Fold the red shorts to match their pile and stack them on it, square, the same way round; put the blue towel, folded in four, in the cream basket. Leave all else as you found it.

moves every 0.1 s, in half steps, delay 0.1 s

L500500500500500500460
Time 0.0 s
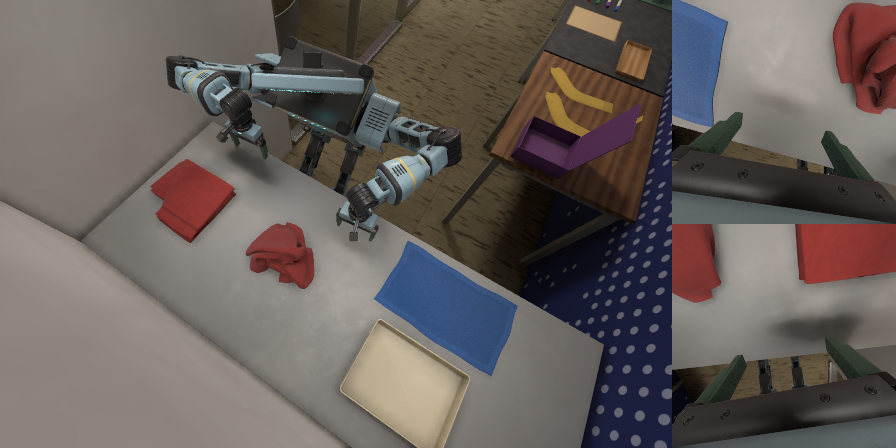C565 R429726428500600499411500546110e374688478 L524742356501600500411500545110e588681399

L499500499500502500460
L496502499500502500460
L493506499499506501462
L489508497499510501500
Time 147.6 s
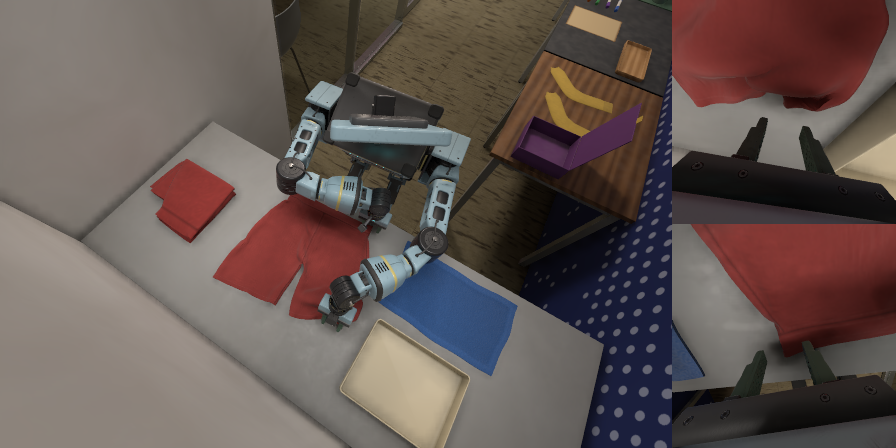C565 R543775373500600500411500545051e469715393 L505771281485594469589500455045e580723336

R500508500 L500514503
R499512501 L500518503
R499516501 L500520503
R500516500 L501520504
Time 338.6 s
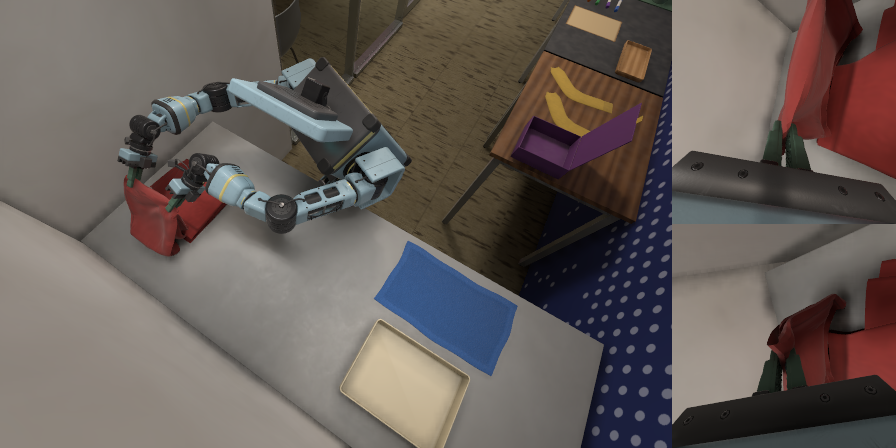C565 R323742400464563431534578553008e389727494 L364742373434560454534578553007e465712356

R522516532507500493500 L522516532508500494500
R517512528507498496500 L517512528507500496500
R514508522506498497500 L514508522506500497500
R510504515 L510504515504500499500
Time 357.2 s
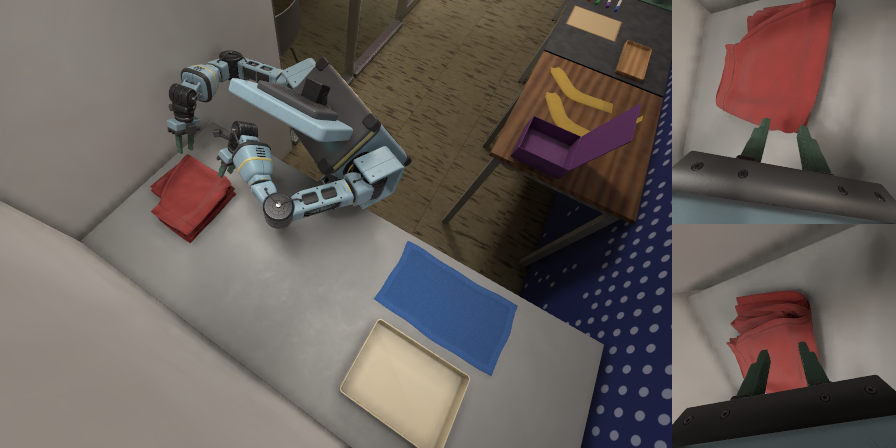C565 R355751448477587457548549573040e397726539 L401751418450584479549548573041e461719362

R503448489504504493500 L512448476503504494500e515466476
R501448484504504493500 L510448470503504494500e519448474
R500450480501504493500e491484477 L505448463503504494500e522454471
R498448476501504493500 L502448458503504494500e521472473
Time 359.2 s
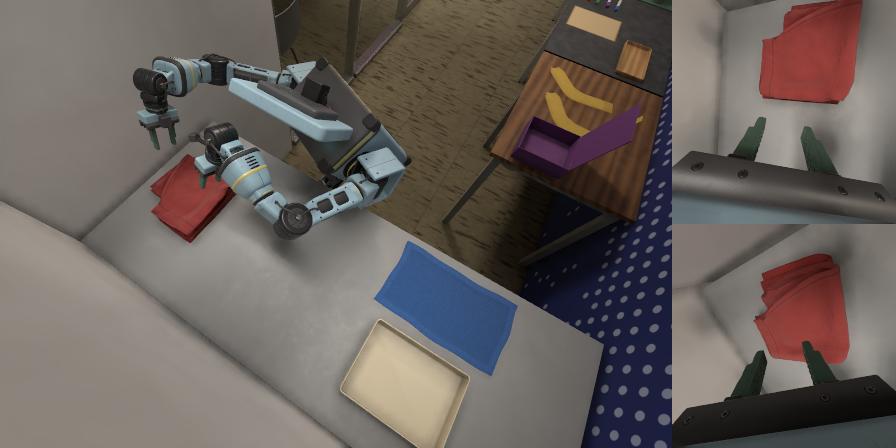C565 R355722429486592463561538570050e390709510 L402722388458590488561537570050e474702345

R534508494503508497500 L515508476499508496500
R547510492503512497500 L521512467497512494500
R558512489503516494500 L526514459498514493500
R571516488503520494500 L532516447498518493500
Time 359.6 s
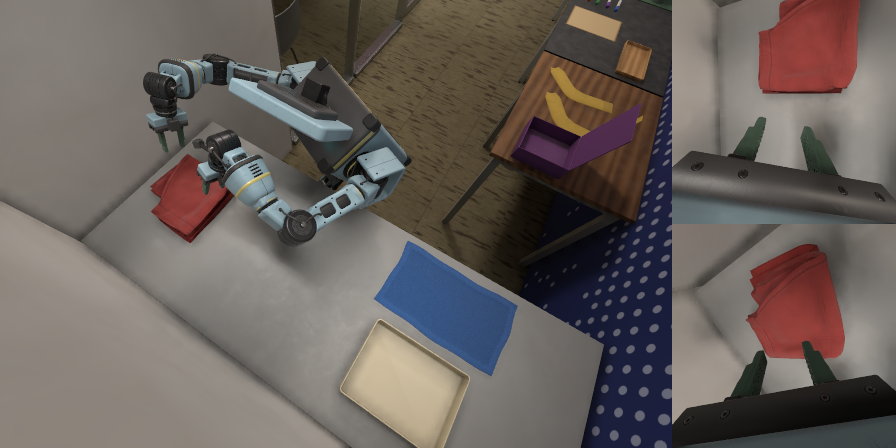C565 R363724427485593465567535566050e390709511 L406724382460591490567536565050e478704340

R580520486504522493500 L537518442497520492500
R586520486504522493500 L539520437497520489500
R586520486506522491500 L539520437497520489500e549514458
R585520485506522491500 L539522437496520490500
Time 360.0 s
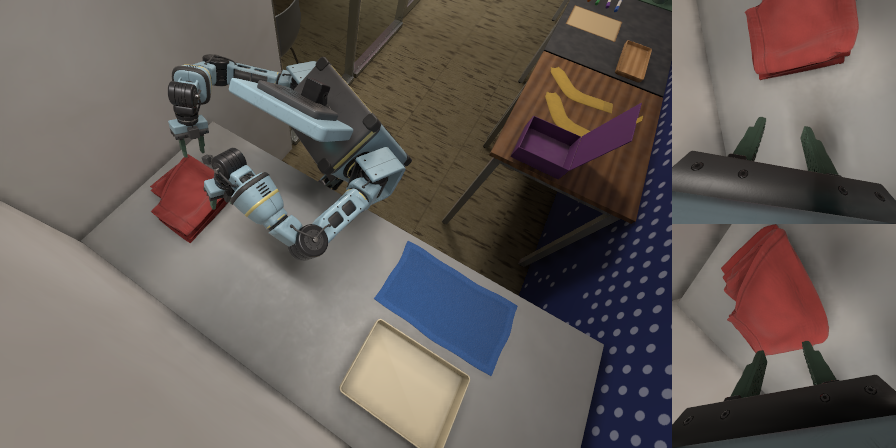C565 R380728425484594470578530555050e390709510 L414727370465594495578532554050e486709331

R585518485504522493500 L540520439497522492500
R587518485504524493500 L540518439498522490500
R586520486506524491500e502484463 L540520436497520489500
R585520485506522491500 L539522437497520489500e553496471
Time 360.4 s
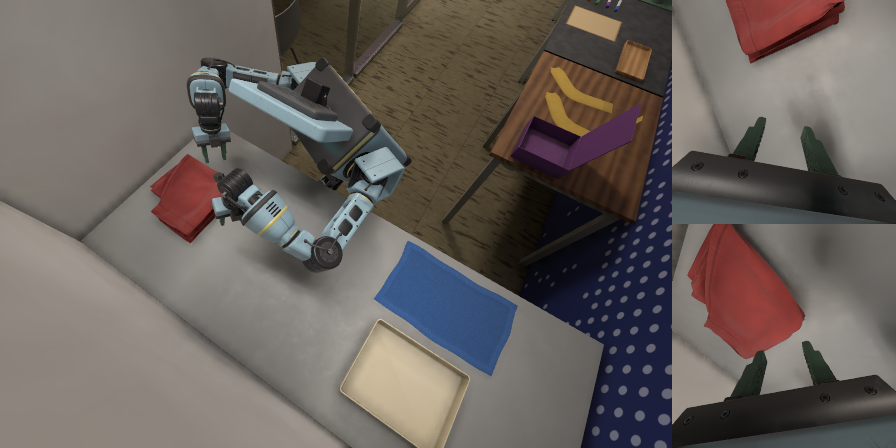C565 R399732421485596476588524541050e390708505 L423732356471596498588527540050e496712323

R585518485504522493500 L539520437497520492500e556492474
R586520486506524494500 L539518437497520492500e551504477
R586518486504524493500 L540520439496522490500e544512481
R586520486504524493500 L540520436497522489500e538512484
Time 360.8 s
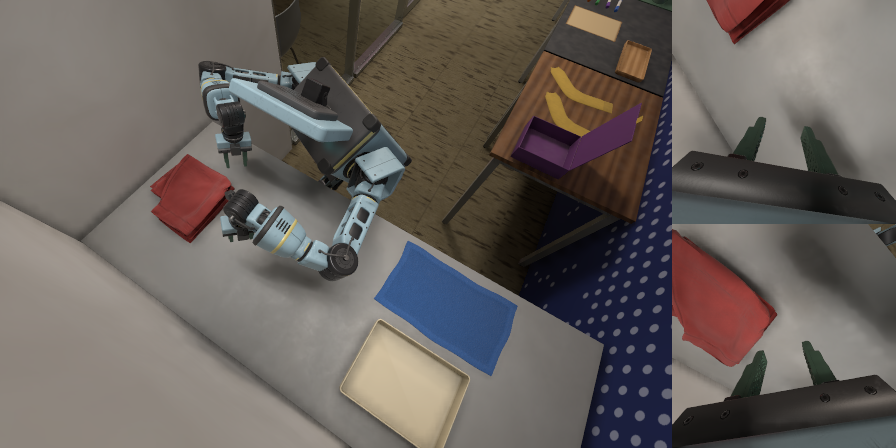C565 R417736418486597482595519526050e391705495 L431736343478597500594522525050e508713318

R585518485504522493500 L540518436497520489500e539512485
R587520485506522491500 L540520436497520492500e538514487
R585518485504524493500 L539518437497520492500e539510488
R576518488504520493500 L535518444497518492500e534506491
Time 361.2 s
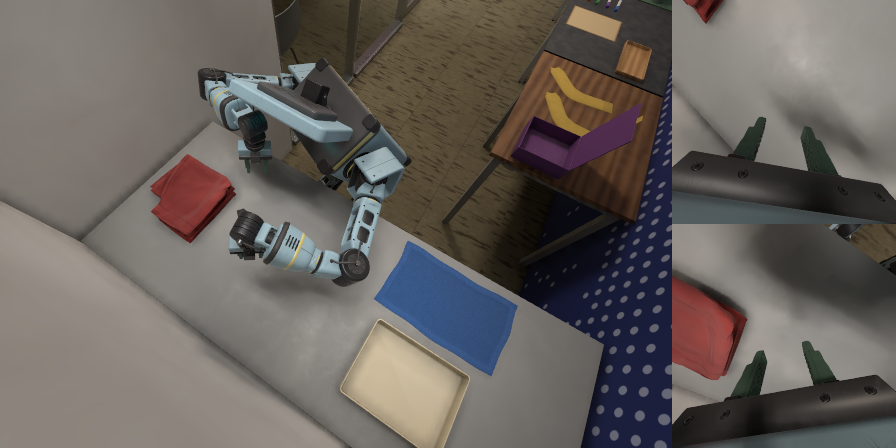C565 R435740415488599487599513510050e394702482 L440740330485599501598515510050e516716315

R564514489503516494500 L531516454497516492500
R551510491503514494500 L524512464497512494500
R540508494503512497500 L518510470499508496500
R527506495501508499500 L511506480499506496500
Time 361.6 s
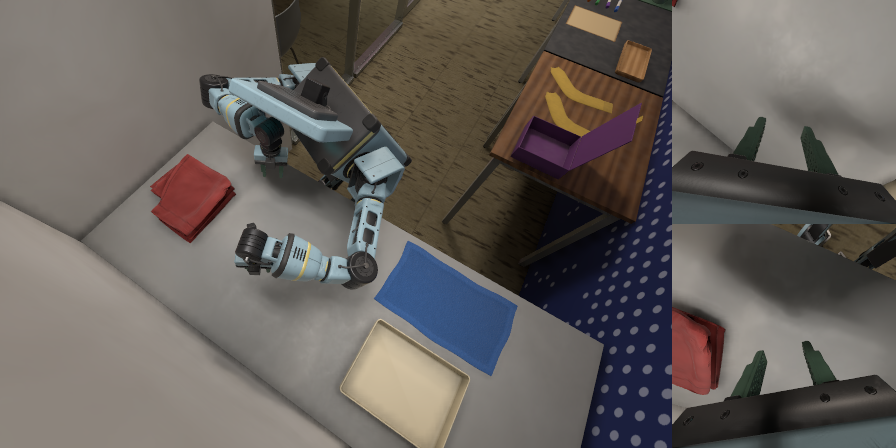C565 R448743413491599491600509498050e399700471 L446744320490599501599510499050e522717313

R517504497501504499500 L507502487499504499500
hold
L501500499500500500500
hold
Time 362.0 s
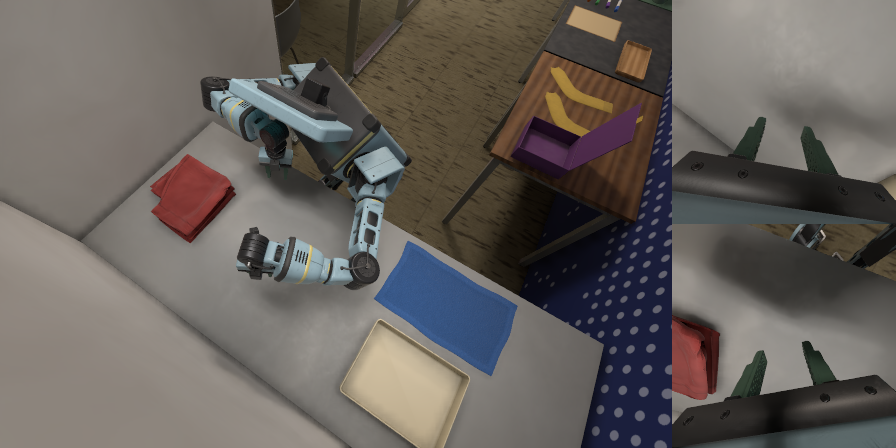C565 R451744412491599492600509496050e400700468 L448744318491600500600509496050e524718313

hold
B500501502
B499504509
B498507518
B498511527
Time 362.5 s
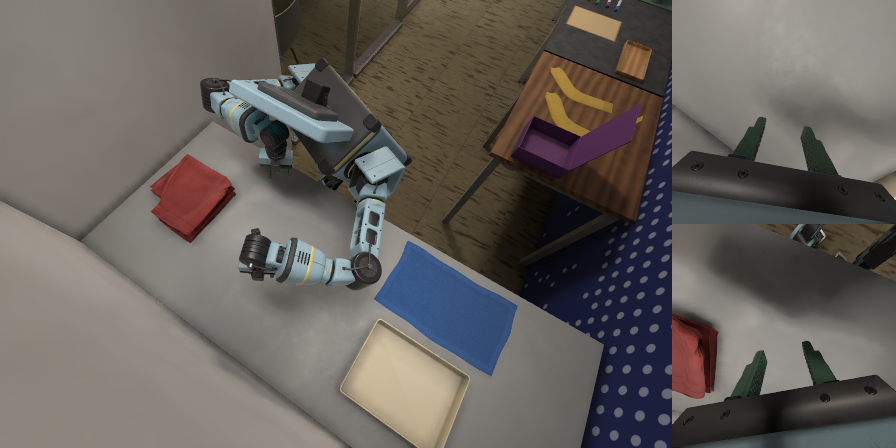C565 R453744410491599492600509497050e401700466 L450744316491600500600509498050e525718313

B497516536
B496520545
B495523553
R503500500 B495525560
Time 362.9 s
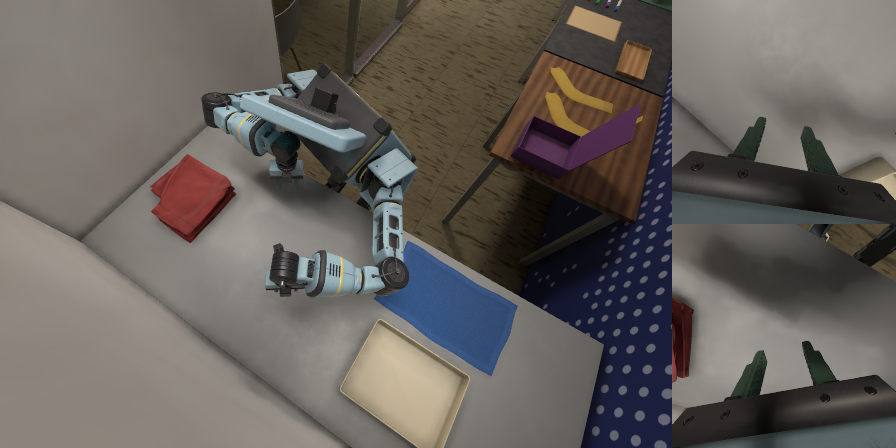C565 R464744397492599491599509509050e405700449 L473744303491600499599509510050e545718309

B494528566
B493530571
B492532576
B492533579
